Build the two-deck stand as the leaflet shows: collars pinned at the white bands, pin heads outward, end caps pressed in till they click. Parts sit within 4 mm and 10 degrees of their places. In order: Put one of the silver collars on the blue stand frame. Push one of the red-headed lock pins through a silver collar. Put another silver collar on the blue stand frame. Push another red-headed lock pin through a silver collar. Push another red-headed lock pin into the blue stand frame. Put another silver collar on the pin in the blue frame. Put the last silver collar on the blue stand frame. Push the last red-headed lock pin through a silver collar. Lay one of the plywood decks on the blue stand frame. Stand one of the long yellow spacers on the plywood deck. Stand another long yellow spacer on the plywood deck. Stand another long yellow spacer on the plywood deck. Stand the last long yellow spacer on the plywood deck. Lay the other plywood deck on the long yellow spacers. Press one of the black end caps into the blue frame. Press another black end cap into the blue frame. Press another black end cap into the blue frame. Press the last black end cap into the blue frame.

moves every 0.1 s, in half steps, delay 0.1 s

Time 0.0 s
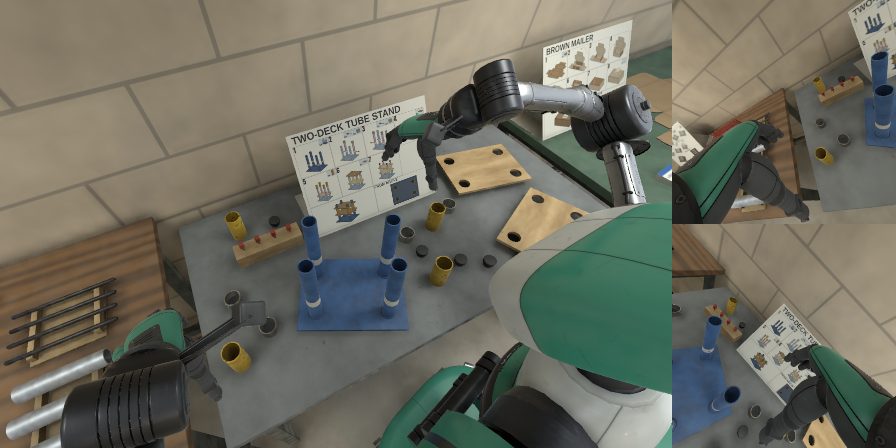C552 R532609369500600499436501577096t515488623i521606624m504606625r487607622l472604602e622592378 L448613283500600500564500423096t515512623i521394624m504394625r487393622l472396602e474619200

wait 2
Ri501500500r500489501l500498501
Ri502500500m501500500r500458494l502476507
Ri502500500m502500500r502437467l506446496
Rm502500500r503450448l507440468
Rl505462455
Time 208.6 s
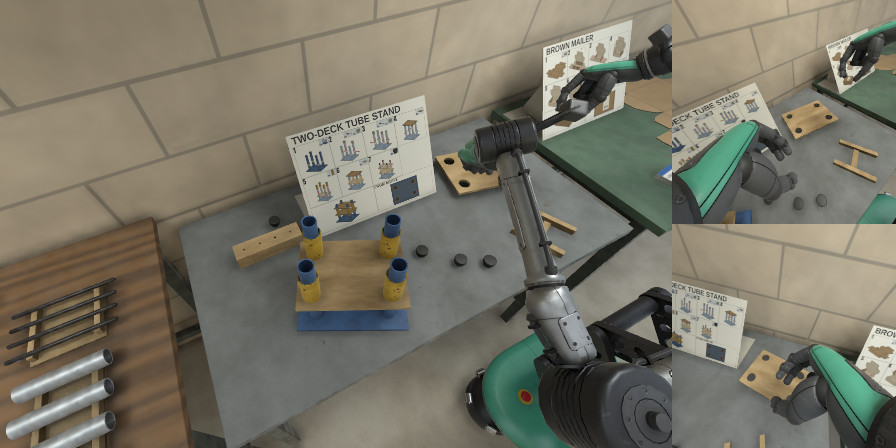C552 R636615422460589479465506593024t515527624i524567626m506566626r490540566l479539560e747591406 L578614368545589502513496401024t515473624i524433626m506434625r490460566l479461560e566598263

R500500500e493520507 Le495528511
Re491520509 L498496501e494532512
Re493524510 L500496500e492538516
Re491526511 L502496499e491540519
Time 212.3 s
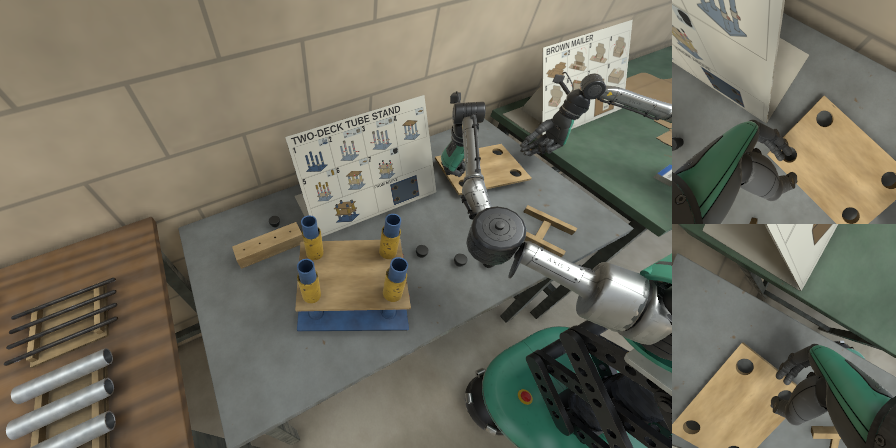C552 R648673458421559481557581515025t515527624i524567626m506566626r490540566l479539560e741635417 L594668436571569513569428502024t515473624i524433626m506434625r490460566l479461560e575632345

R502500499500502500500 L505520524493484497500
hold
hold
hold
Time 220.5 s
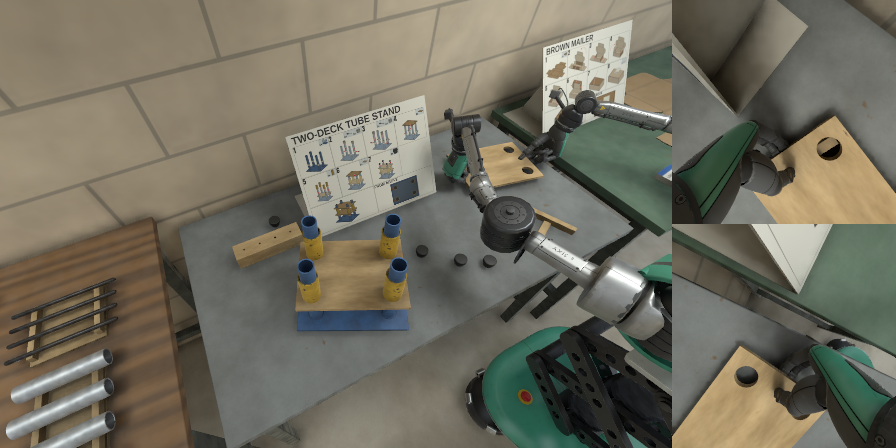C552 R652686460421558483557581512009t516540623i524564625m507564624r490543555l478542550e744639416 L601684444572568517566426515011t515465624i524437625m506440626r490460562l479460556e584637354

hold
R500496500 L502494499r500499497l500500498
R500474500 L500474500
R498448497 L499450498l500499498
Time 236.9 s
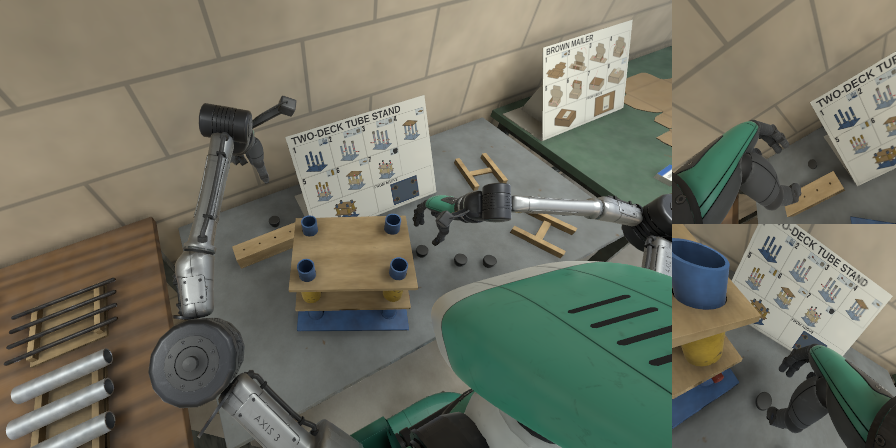C552 R553667372487599494459500591054t515512624i524581625m507581625r490540566l478539560e654629345 L455619383512599506542500409054t515488624i524419625m506419625r490460566l479461559e454603279

R503540500 L485594531
R501524502 L483608534e495542514
L483612534e499540516
L485612533
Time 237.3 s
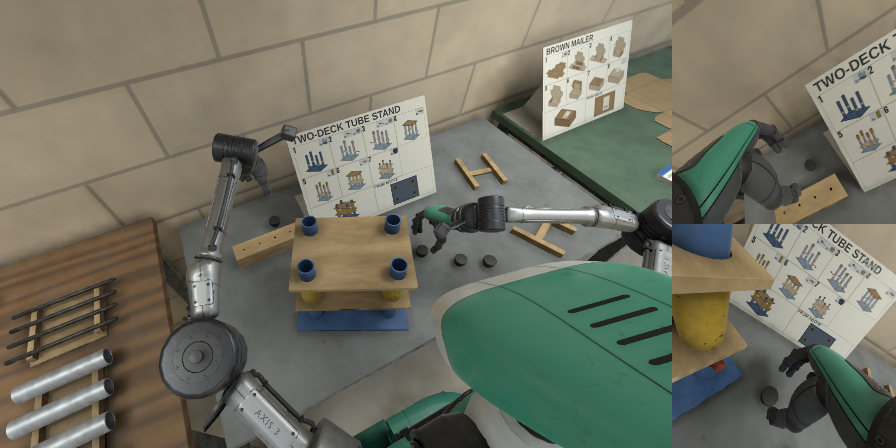C552 R553676373488599494458501591054t515512624i524581625m507581625r490540566l478539560e655632344 L453639390513599505542500409054t515488624i524419625m506419625r490460566l479461559e453611282

L485614533
L482606533
L484596529
L488574521501500502500
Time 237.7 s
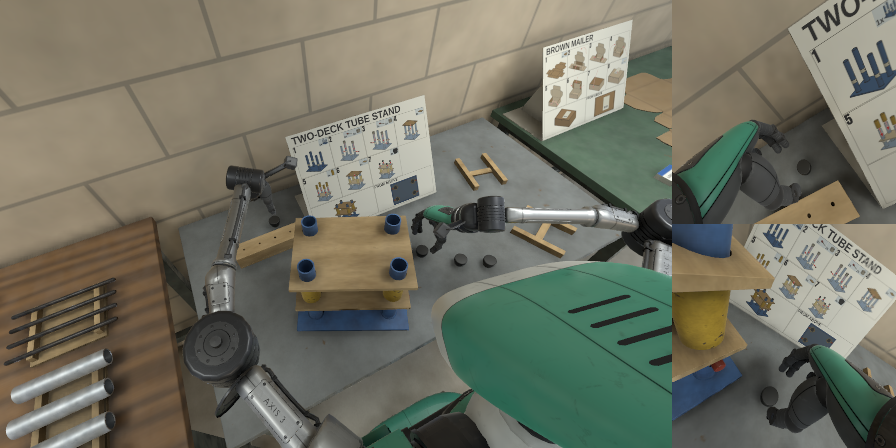C552 R553676373488599494458500591054t515512624i524581625m507581625r490540566l478539560e655632344 L449663397513599505542499409054t515488624i524419625m506419625r490460566l479461559e454622287

L493550515
L497522507
L498506501
hold
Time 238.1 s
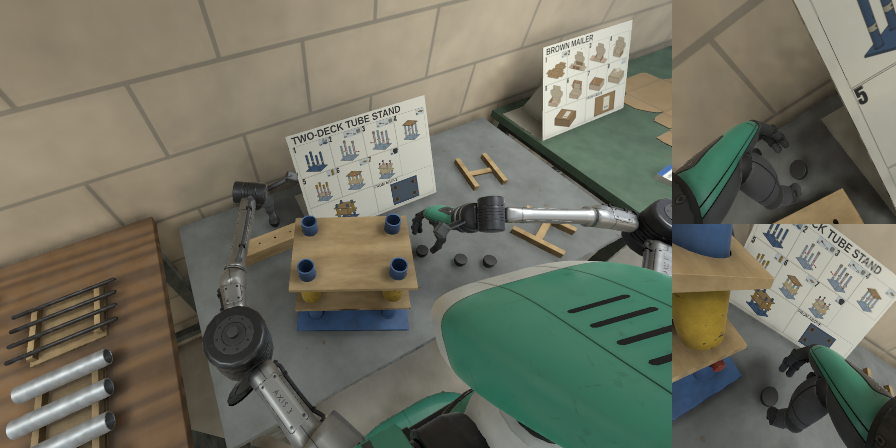C552 R553675373488599494458500591054t515512624i524581625m507581625r490540566l478539560e655632344 L448675401513599506542500409054t515488624i524419625m506419625r490460566l479461559e457628291

hold
R502518499 L500516503e504498505
R502534499 L501532504
R500538500498500501500 L501536504
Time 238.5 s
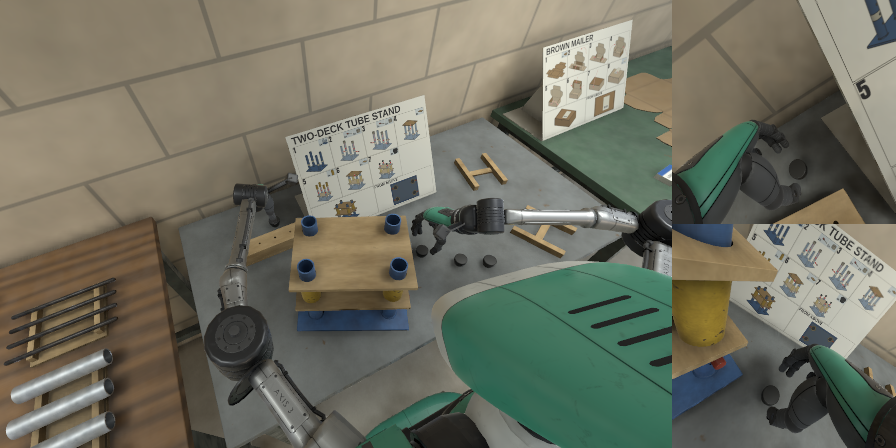C552 R553677372488599494458500591054t515512624i524581625m507581625r490540566l478539560e655632344 L447676401513599506542500409054t515488624i524419625m506419625r490460566l479461559e457628291

R500536500 L500532503
R502532499 L500530500
R502528499 L500526500
R500516500 L500516500
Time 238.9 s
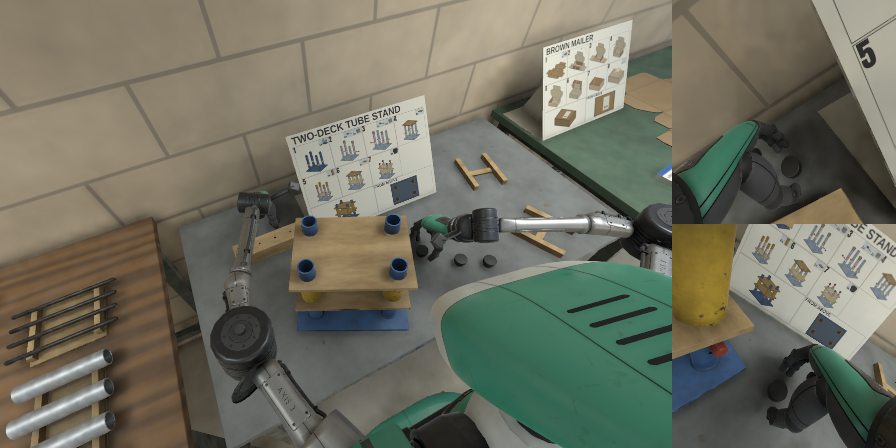C552 R554686372487599493458501591054t515512624i524581625m507581625r490540566l478539560e655635343 L447685402513599506542500409054t515488624i524419625m506419625r490460566l479461559e458631292

hold
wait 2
Rt500506500i500495500m500495500 Lt500494500i500505500m500505500
hold
Ri500495500m500495500 Li500505500m500505500
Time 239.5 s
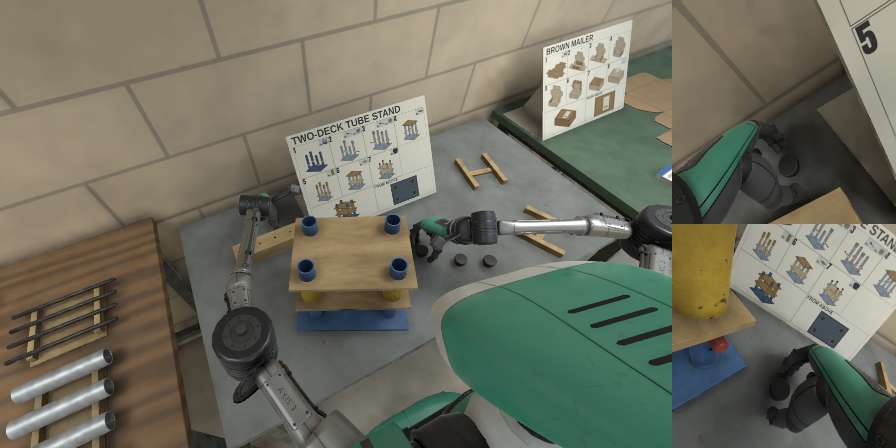C552 R554687372487599493458501591051t515514624i524580625m507580625r490540566l478539560e655635343 L447686402513599506542500409052t515487624i524420625m506420625r490460566l479461559e458632292

Rt500504500i500495500m500495500 Lt500496500i500504500m500505500
Rt500504500i500495500m500495500 Li500504500m500505500
Ri500495500m500495500 Lt500497500i500504500m500505500
Rt500504500i500495500m500495500 Lt500497500i500504500m500505500
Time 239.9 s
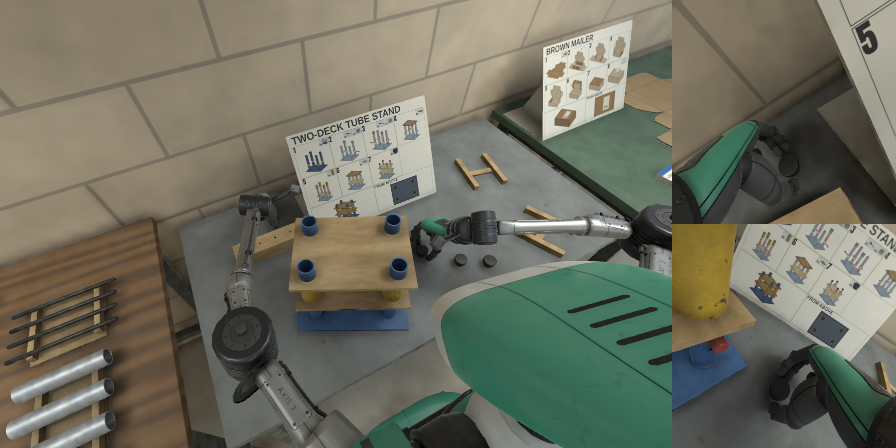C552 R554687372487599493458501591038t515520624i524573625m507573625r490540566l478539560e655635343 L447686402513599506542500409039t515481624i524426625m506427625r490460566l479461559e458632292

Rt500504500i500495500m500495500 Li500504500m500505500
Rt500504500i500495500m500495500 Lt500497500i500504500m500505500
Rt500504500i500495500m500495500 Li500504500m500505500
Rt500501500i500499500m500499500 Lt500497500i500504500m500505500
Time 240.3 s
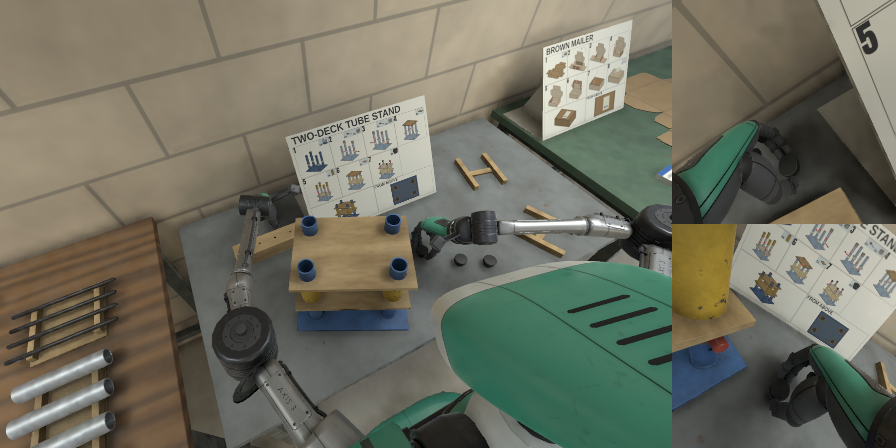C552 R554687373487599493458501591029t515523624i524568625m507568625r490540566l478539560e655635343 L447686402513599506542500409032t515478624i524431625m506432625r490460566l479461559e458632292

Rt500509498i499497499m499497499r500500499l501500499 Lt500501501i500504501m501500500
Rt501517496i499494498m499494497r500500497l501500497 Li500504500
Rt502521494i499491497m499491496 Lt500496500i500501500m500503499
Rr500500497l501500497 Lt501487498i499503499m499507498r500499498l500500498
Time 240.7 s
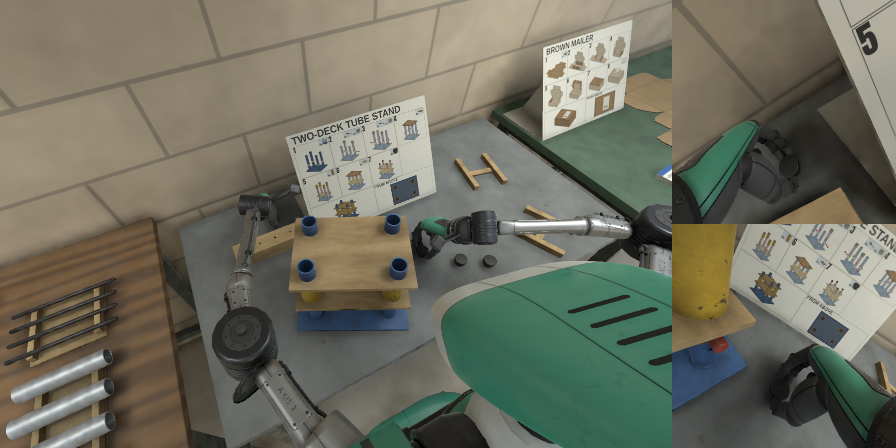C552 R554687372487599493458501591027t515524624i524566625m506566625r490540566l479539559e655635343 L447686402513599506542500409029t515479624i524435626m507435626r490460566l479461559e458632292

Rt501520494i499489497m500490496r500500497l501501497 Lt501487497r500500497
Rm500490497 Lt501486497i499505498m500506498r500500497l501500497
Rt501519495r500500497l500500498 Lt501486497m500507498r500500497
Rl500500498 Lt501487497i499506498r500500497l501499497
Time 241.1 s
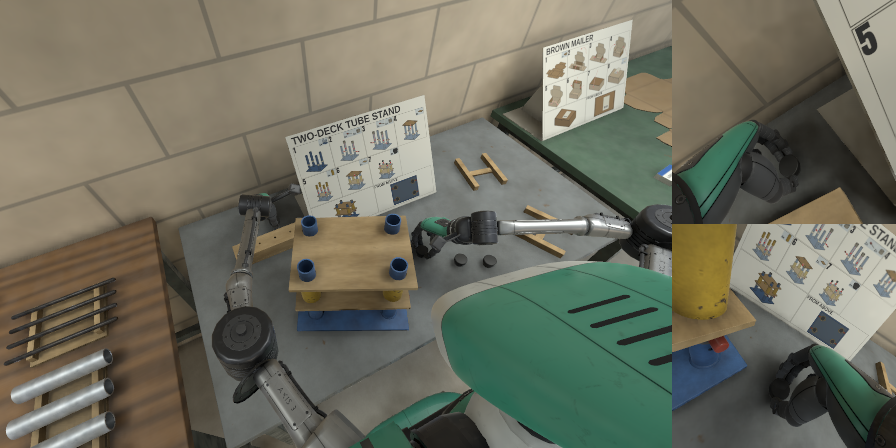C552 R554687372487599493458501591025t515526624i524566625m506566625r490540561l479540555e655635343 L447686402513599506542500409026t515476624i524435625m506436625r490460563l479461557e458632292

Ri498490497r500501497l500500498 Lr500500497
Lm500507497r500500497l500500498
R500488500 L500490500r500499497l500500498
R500468500t502520494r500501498l500501499 L500470500
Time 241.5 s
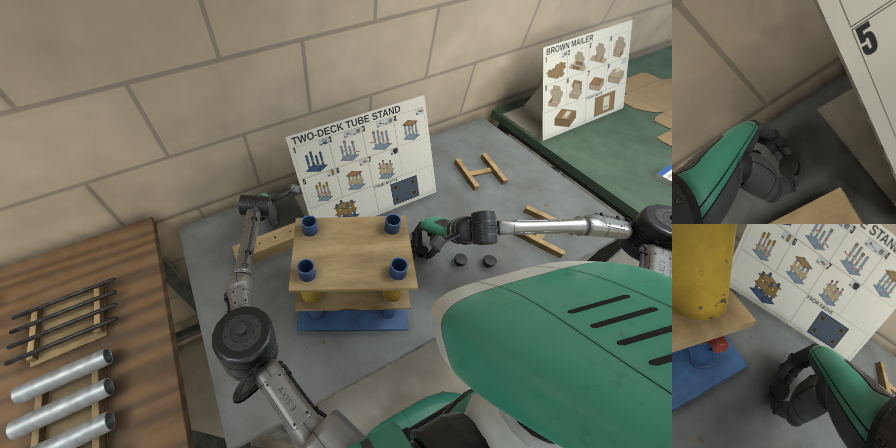C552 R554687372487599493458501591025t515525624i524565625m506566625r490541558l479540552e655635343 L447686402513599506542500409026t515476624i523435625m506436625r490460560l479460554e458632292

R502450499 L502452499
R500440497 L500444497t500486496r500499498l500499499
R498428497500498500500r499501499l500501499 L500436497t500485496
R495416496500496500500e492470506 L505426494500502500500m499508497l500499499
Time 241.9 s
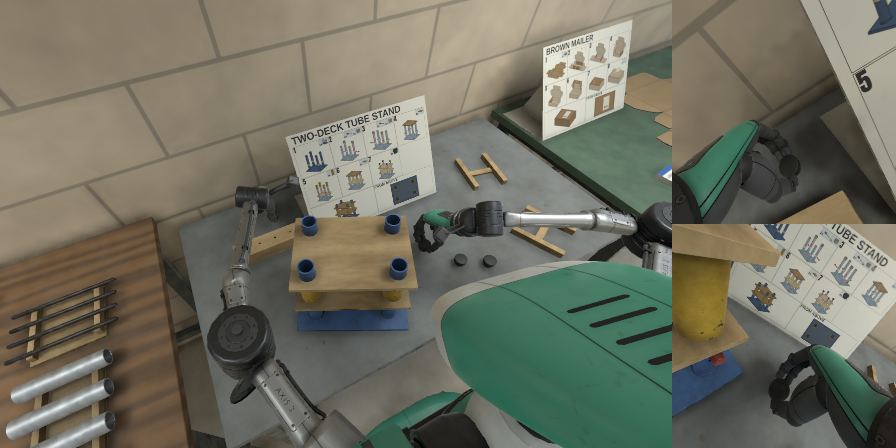C552 R554678372487599493458501591025t515525624i524565625m506566625r490542556l479541551e655633343 L447677402513599506542500409026t515476624i523435625m507436625r490459557l479460552e458628292

R490402493500494500500 L514412485500508500500i499507498r499499499l500499499
R482386488500492500500 L523400474498514501500t501485496e486456478
R478376486500490500500 L529394465499518498500t501483496m500509497r499499499e485450472
R478374486502490499500 L531392461499522498500t501481495i499508497m500510496
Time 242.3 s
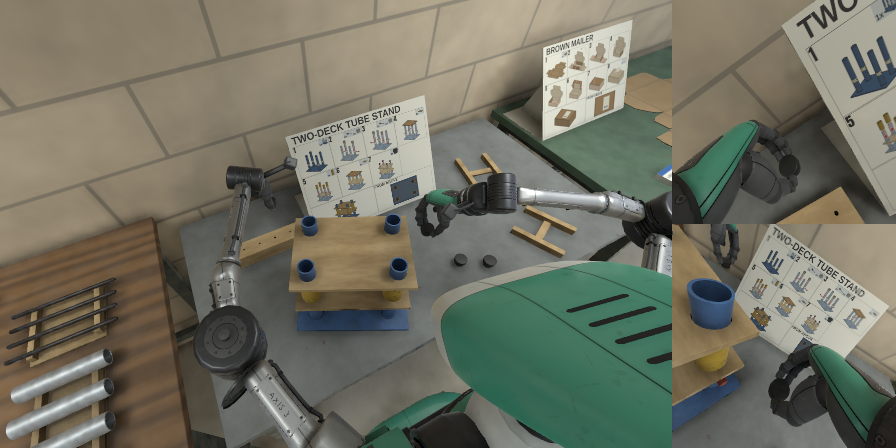C552 R551657371487599493454500589025t515526624i524566625m506566625r490542556l478541551e652626346 L450659399512599505537500407025t515476624i523435625m506436625r490458556l478458551e456621289

R477376485499490498500 L531392461499522498500r500499500
R475376486499488498500 L532390459499522498500
R456400477500480500500 L541398454499526498500i499508498
R425440458500468500500e429462521 L550410439500532500500e487466465
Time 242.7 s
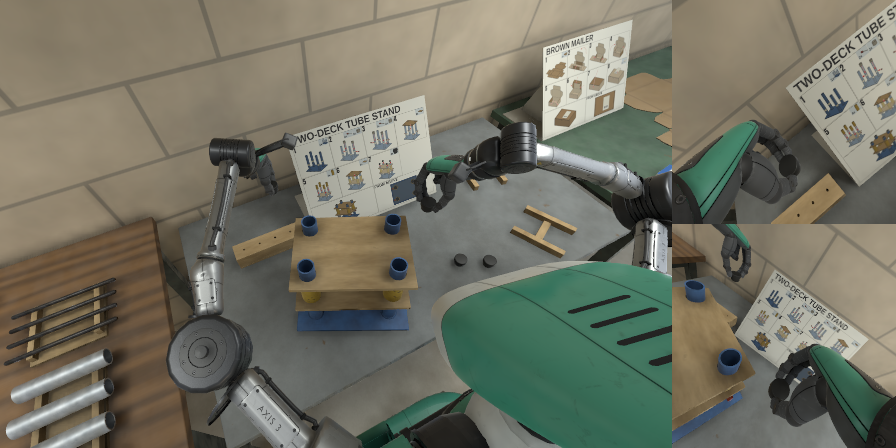C552 R547632369488599492448501585025t515526624i524566625m506566625r490542556l478541551e642617350 L456638391513599503524500403025t514476624i524435625m506436625r490457556l478458551e453612283

R412476450500462500500 L559434428500536500500
R423498454500466500500 L568458417499542498500
R449516470500476500500 L571480414498544497500
R476528488 L571492417499542498500e475510454
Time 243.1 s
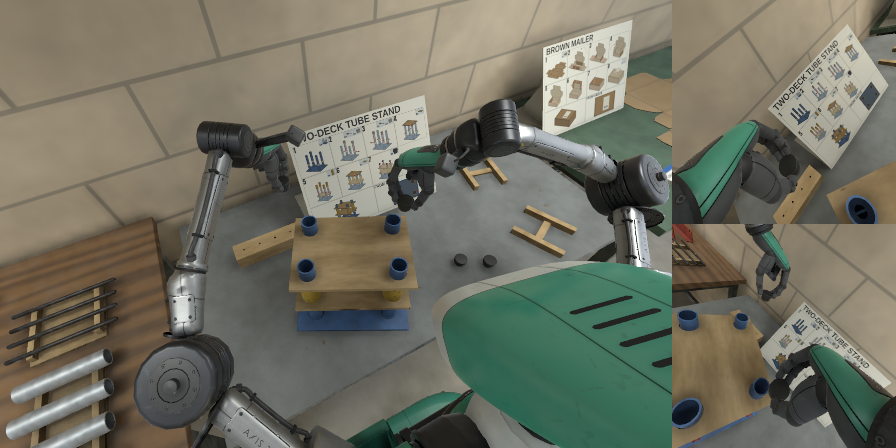C552 R531621360491599489429501571025t515526624i524566625m506566625r490542556l478541551e627611355 L467621376513599501500501400025t514476624i524435625m506436625r490457556l478458551e448608274

R496526498500498503500 L559502431499538498500e480508462
R502512499 L541506454499530498500e487512482
R500502500 L521514475499520498500e493512493
L507528490
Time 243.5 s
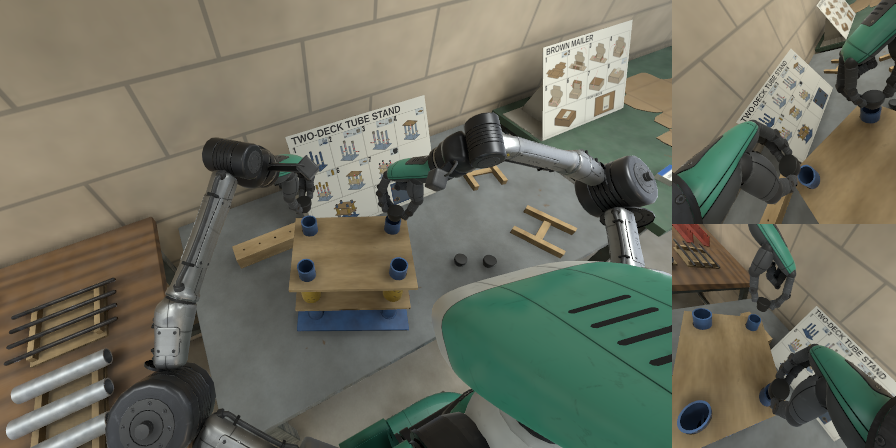C552 R526626358491599488424500565025t515526624i524566625m506566625r490542556l478541551e626613356 L481620359512599497469501405025t514476624i524435625m506436625r490457556l478458551e444610266

L502526499
L501514502499500498500
hold
hold
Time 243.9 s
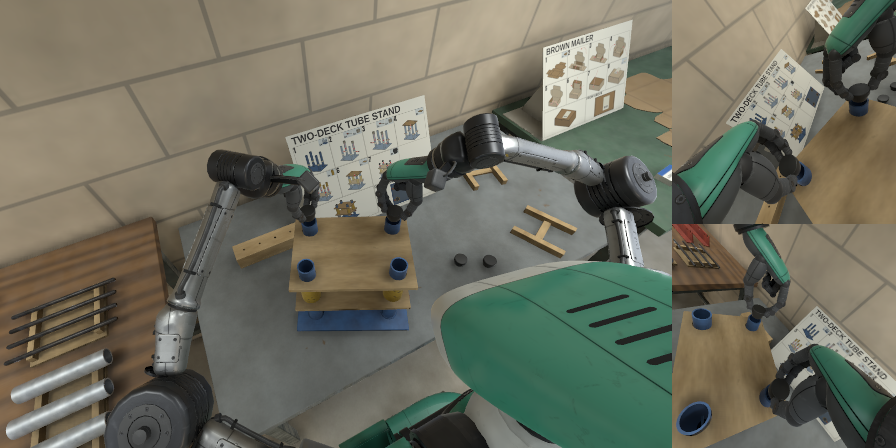C552 R526626358491599488424501565025t515526624i524566625m506566625r490542556l478541551e626613356 L481625358513599496465500406025t514476624i524435625m506436625r490457556l478458551e443612265

hold
R500504500502500499500 L500504497502500503500
R500508500503500498500 L499508496506500505500
R500510500503500498500 L499512496506500505500
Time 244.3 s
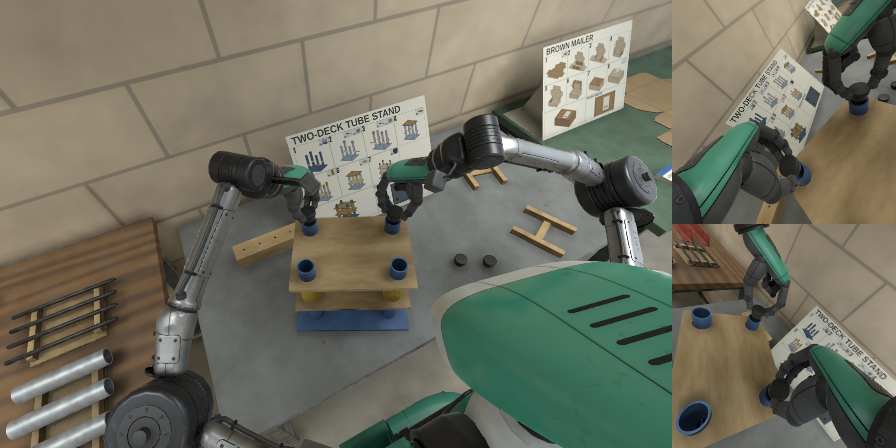C552 R526627358491599489424500565025t515526624i524566625m506566625r490542556l478541551e626613356 L481626357511599497465501406025t514476624i524435625m506436625r490457556l478458551e443613264

R500510500 L502512496505500504500
R500512500502500499500 L500514497
R500514500 L500514500
L500510500
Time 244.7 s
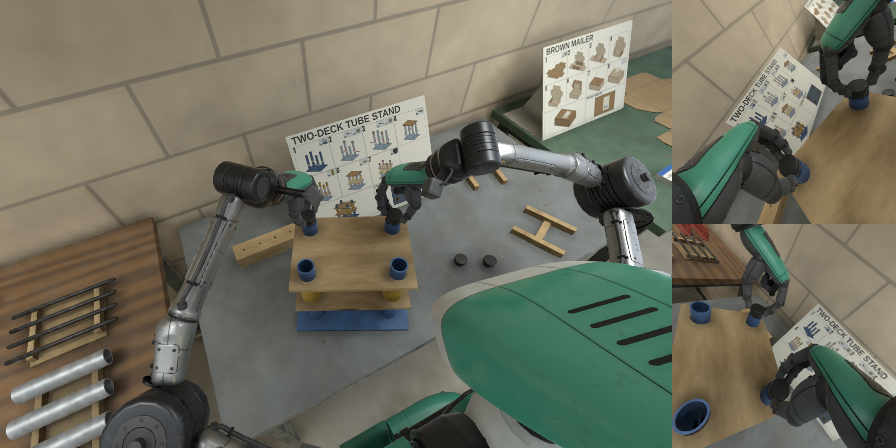C552 R526629358492599491424500565025t515526624i524566625m506566625r490542556l478541551e626614356 L481629357509600500465503406025t514476624i524435625m506436625r490457556l478458551e441614262

hold
hold
hold
R500506500500500503500t503530490i497484495m500485493l500500501 L502506499t503471490i498514496m499515493
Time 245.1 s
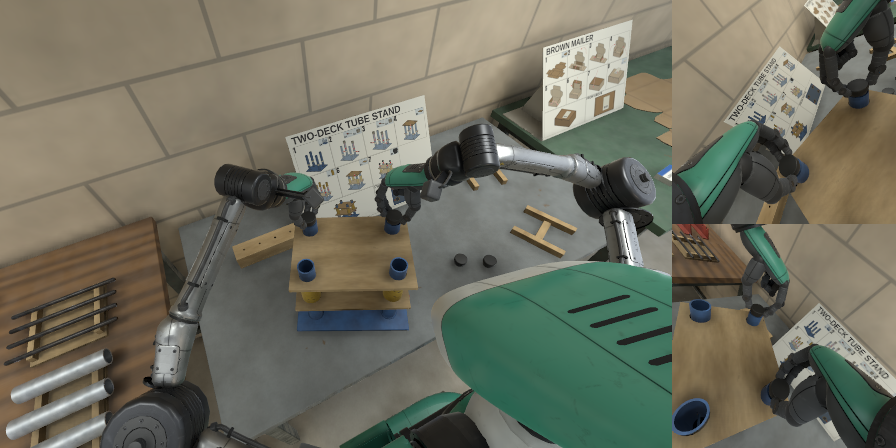C552 R526630358493599491424500565025t515526624i524566625m506566625r490542556l478541551e626614356 L481630357509600500465503406025t514476624i524435625m506436625r490457556l478458551e441615262

R500514500t505539483i497479492m500480490 L502512499t505462484i497518493m499519490
R500516500498500501500m499480490r500501500 L502514499t505461484i497519493m499520490
R500514500t505541482i497478492 L500512500t505461483i497521492m500521490
R500518500m498480491l501500500 L500518500t505461483
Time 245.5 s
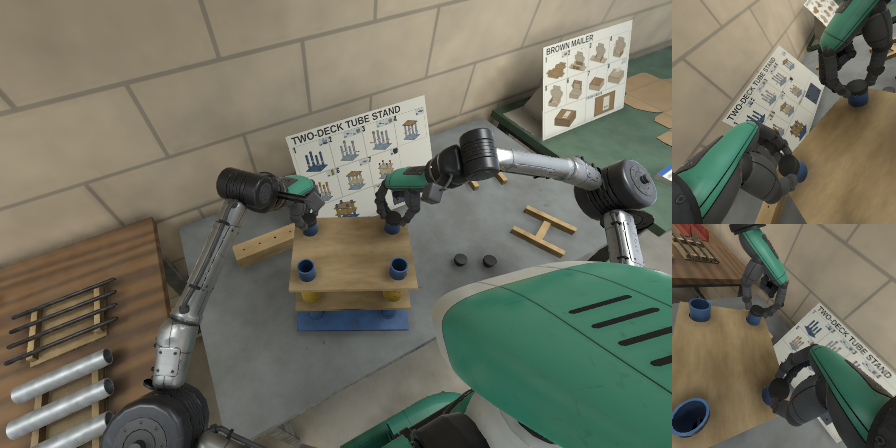C552 R526632358491599490424499565024t515526624i525565625m506565625r490543556l478542551e627616356 L482631357509600500465504406023t514475624i523435625m504437625r490457556l478458551e441615261

R500524500i495478492 L500524500
R500528500 L502528499
R498532501i496479492 L503532500496502501500
R498534501 L501532502
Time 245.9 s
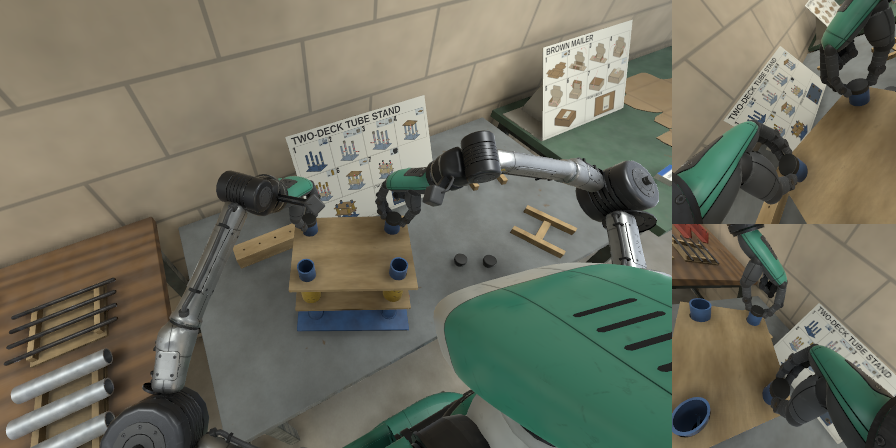C552 R526632358490599491424498565024t515527624i523566625m505565625r490543556l478542551e628616356 L481631357509600502466505406024t515474624i524435625m508436625r490457556l478458551e440616261

hold
hold
R498522501 L501522502
R498512501 L501512502
R498502501 L503502500
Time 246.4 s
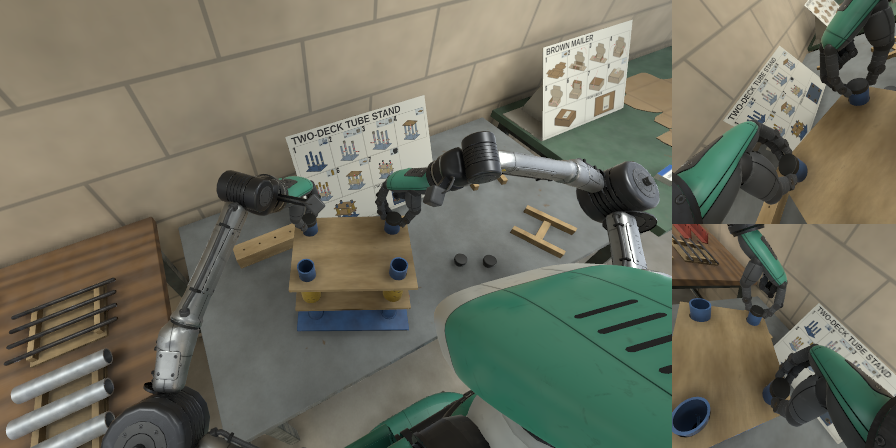C552 R526632358490599491424498565024t515527624i525565625m506566625r490543556l478542551e628617356 L481631357509600501465504406024t515475624i524435625m508436625r490457556l478458551e441616261

R500494500 L502492499
R500494500 L502492499e503486500
R500494500
hold
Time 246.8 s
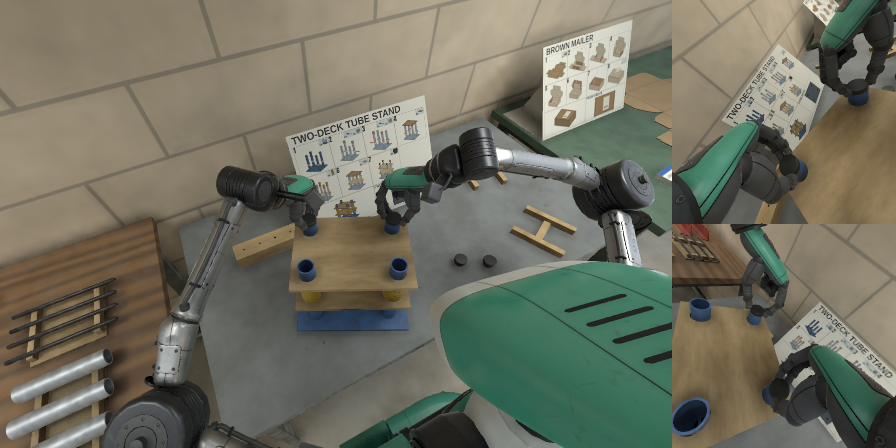C552 R526632358491599490424500565024t515526624i525565625m506565625r490543556l478542551e627616356 L481631357509600499465502406024t515475624i524435625m508436626r490457556l478458551e441615262

hold
Rt502522493i498489497m500490496 Lt502479494i498510497m498511496
Rt500501500i500501500m500500501 Lt500499500i500500501m500501500
Rt500499500m500501500 Lt500501500i500499500m500499500
Rt500499500i500502500m500502500 Lt500501500i500499500m501498500
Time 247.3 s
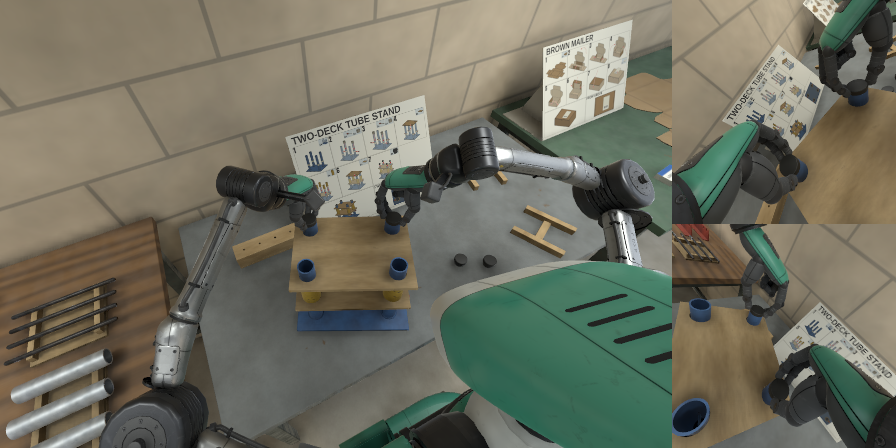C552 R526631358491599490424500565027t515524625i525566626m506566626r490543556l478542551e627616356 L481631357509600499465503406027t515477624i524434626m507435626r490457556l478458551e441614261

Rt500499499i500502500m500502499 Lt500501499i500498499m501498499
Rt500498500i500503500m500503500 Lt500502499i500497499m500498499
Rt500493500i500507500m500508500r500498503l500499501 Lt500506500i500492500m500491499r500502503l500501503
Rt500492500i499509500m500509500r500499503l501498505 Lt501507501i500490501m499489500r500503504
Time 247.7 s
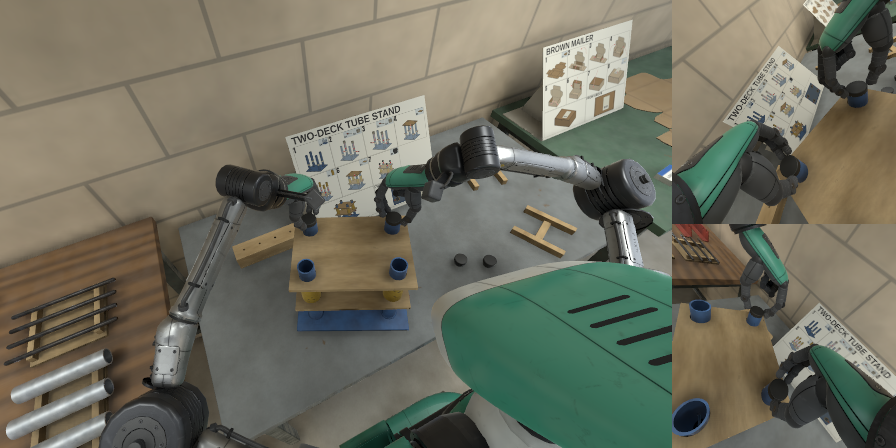C552 R526631358491599490424500565032t515522624i525569626m506569625r490543556l478542551e627616356 L482630357509600500465503407032t514478623i524431625m508432625r490457556l478458551e441614261

Rt500495500r500498506l500499504 Li500493501m499492500r500502506l501502506
Rm501503500r500500504l500499502 Lt500502500i500497500
Rr500500504l500500502 Lm499500500l500500503
Rr500500502 Lr500500502l500500502
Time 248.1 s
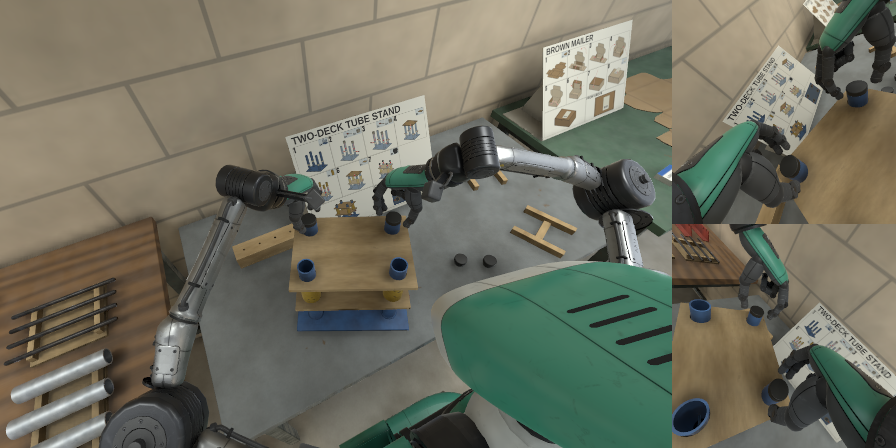C552 R526631358491599490424500565046t514516624i524577626m506577625r490541562l478540555e627616356 L481630357509600499465503406046t515484624i524423626m507422625r490460562l479461557e441614261

Rr500500502 Lr500500502
Rr500500502l501500502 Lr500500502
Lr500500502l501500501
Rr500499501
Rr500499501l500500501
R500488500 L500486500
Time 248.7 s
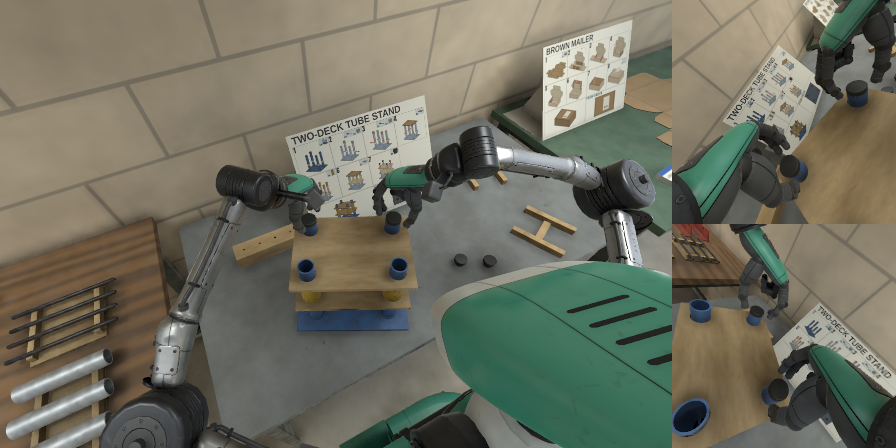C552 R526631358491599490424500565046t515516624i524577626m507577625r490541565l479540558e627616356 L481630357509600499465503406046t515484624i524423625m506423625r490460566l479461559e441614261

R500464500e495478496 L500464500
R507444503498502501500 L507446503500498500500t500504501i500496500m500496500
R520432510498506504500 L520438508500496500500
R548444532496514508500 L546458523499490498500t500503500
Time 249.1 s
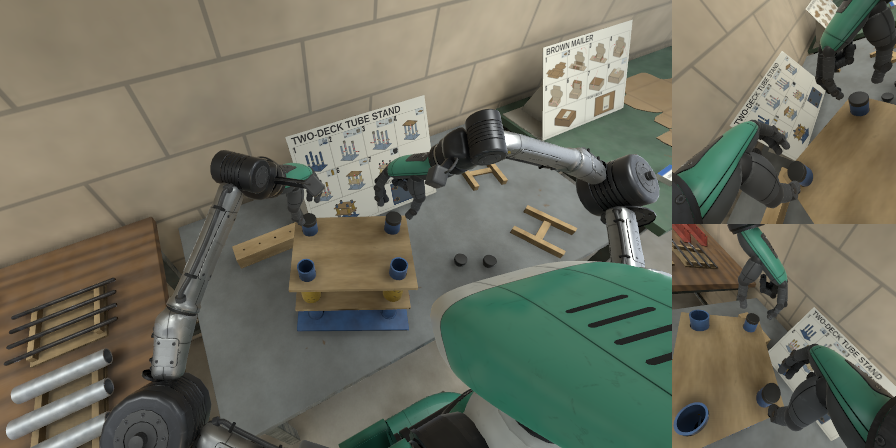C552 R527622359490599489425500566046t515516624i524577626m507577626r490540566l478540559e626612355 L482622357509600499466503406050t515486624i524421625m506421625r490460566l479461559e442612263

R582472559491524514500 L579498544498480497500
R604492576486532518500 L602526557498476497500e534478554
R612498580485534521500 L609532559499474498500e542474558
R609496577487534519500 L608530558499474498500e551476564
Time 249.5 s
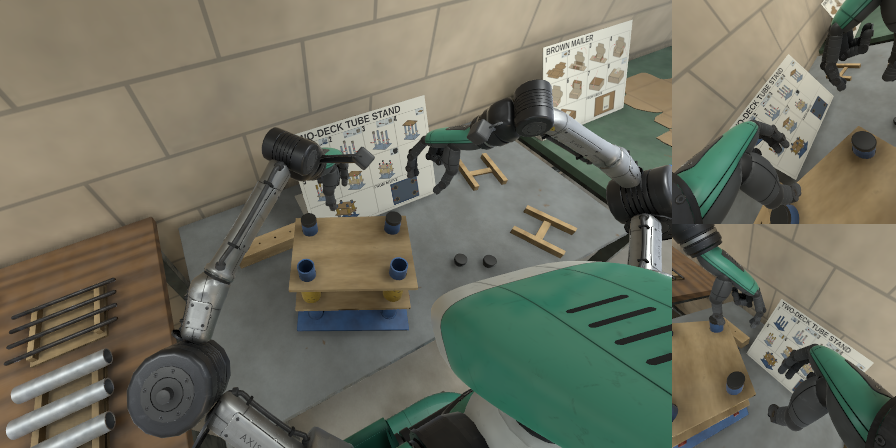C552 R545617371477596485440498580046t515516624i524577626m507577626r490540566l478540559e640615351 L500622367511599499480501402054t515488624i524419625m506419625r490460566l479461559e449607273

R608496575487534519500 L607530556499474498500e560478566
R604498573487532517500 L603530554499474498500e567482565
R600498571487530517500 L599530552499476498500e572486562
R585498560491526514500 L582526545500480497500e565492552
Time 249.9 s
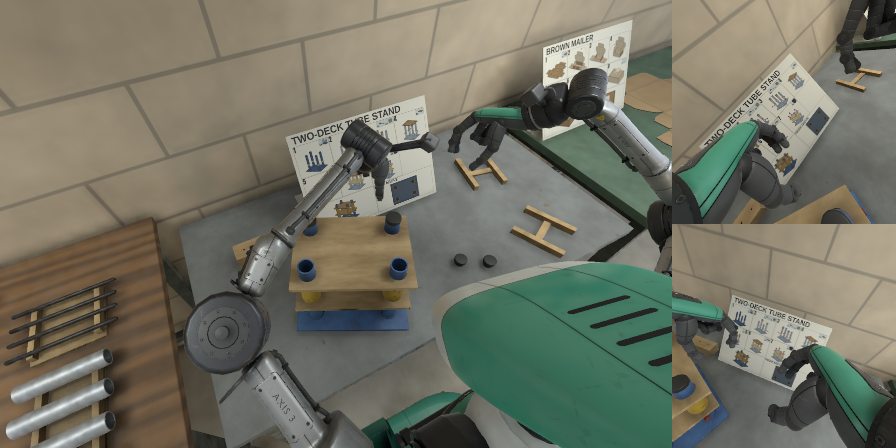C552 R568616387459590484461498592046t515516624i524577626m507577625r490540566l478540559e657621341 L523629378513599499499499400054t515488624i524419625m506419625r490460566l479461559e462602288

R562498542493520510500 L561518533500486497500e552490534
R536498523496512505500 L534510517500490497500e534496523
R513500508498506501500 L514504505e513498508
Le502502503
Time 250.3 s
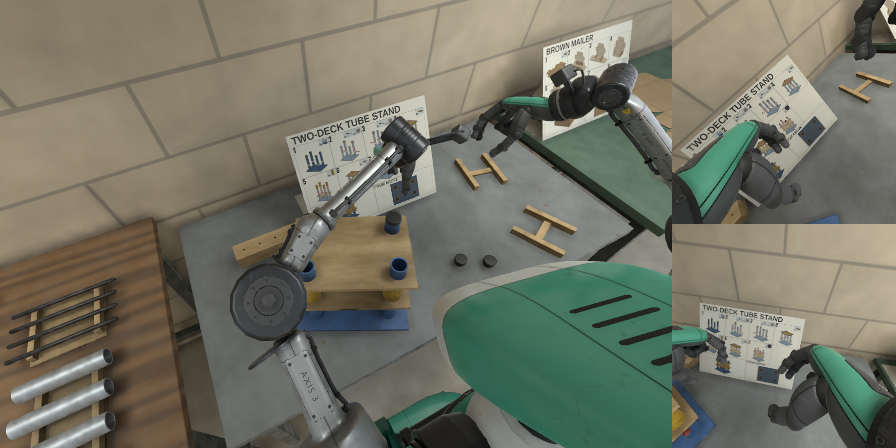C552 R580615395451586486474501596046t515516624i524577626m507577625r490540566l478540559e664623335 L535633384514599500509498400054t515488624i524419625m506419625r490460566l479461559e474600296

hold
R500500500
B498498500
B492494500
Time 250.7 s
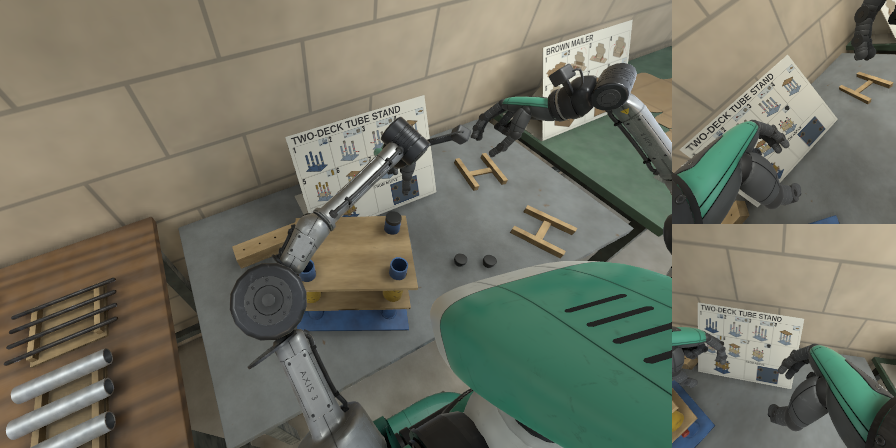C552 R580616395451586486474501597046t515516624i524577626m507577625r490540566l478540559e664624335 L535633384514599500509499400054t515488624i524419625m506419625r490460566l479461559e474600296

B484487500
B476481500
B469476501
B464472501
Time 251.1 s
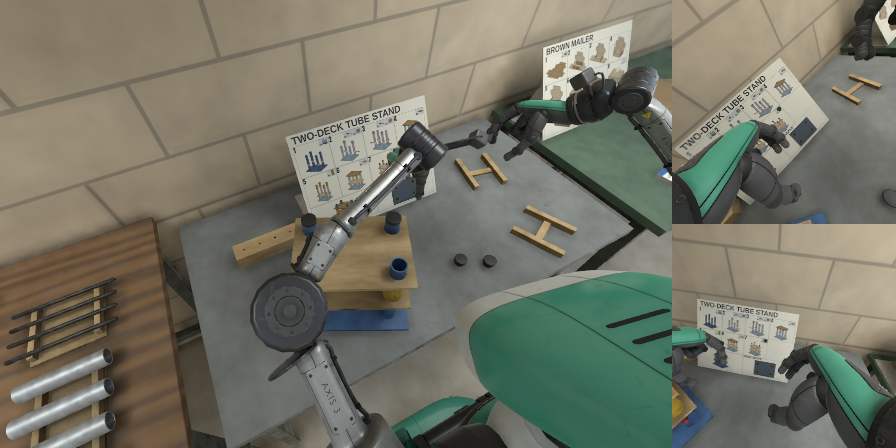C552 R587616392451586486474501597046t515516624i524577626m507577625r490540566l478540559e671624332 L542633381515599500509499400054t515488624i524419625m506419625r490460566l479461559e481600292

B461469501
B460468500
B461469500
B464472501
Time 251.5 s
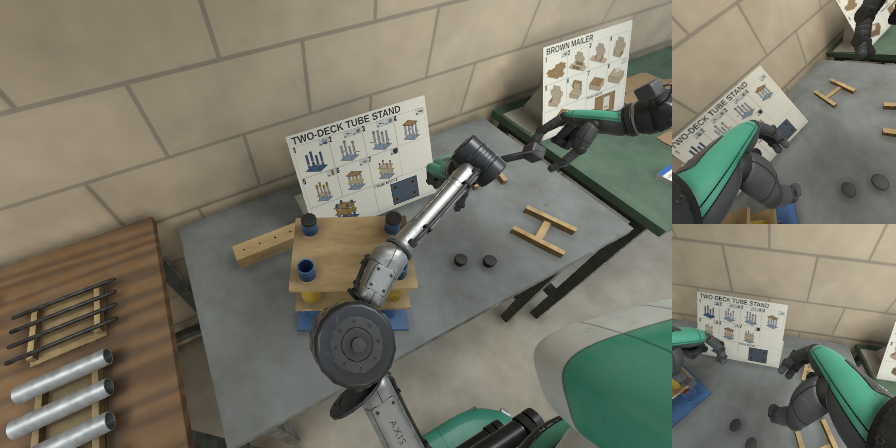C552 R609615381451586486474501597046t515516624i524577626m507577626r490540566l478540559e690624322 L563633370514599500509499400054t515488624i524419625m506419625r490460566l479461559e500600283

B469476501
R494500499500500500500 B476481500
B484487500
B492493500
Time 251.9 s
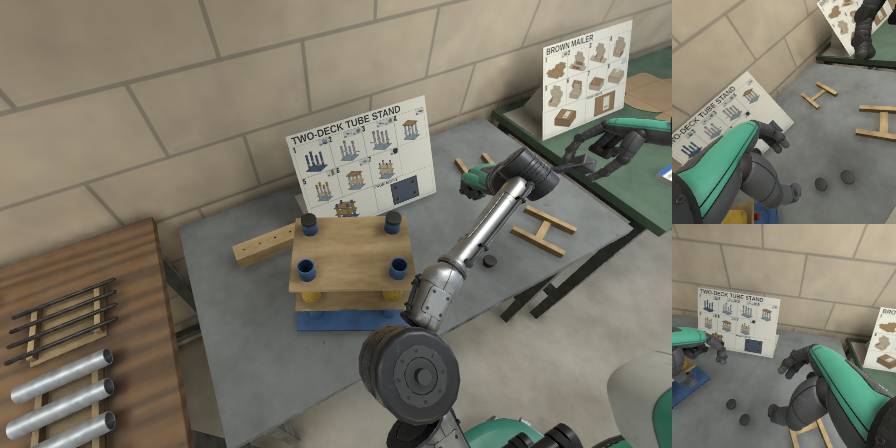C552 R623615373451586486474500597046t515516624i524577626m507577625r490540566l478540559e705624315 L578632362514599500509499400054t515488624i524419625m506419625r490460566l479461559e515600275

R495500504
hold
hold
hold
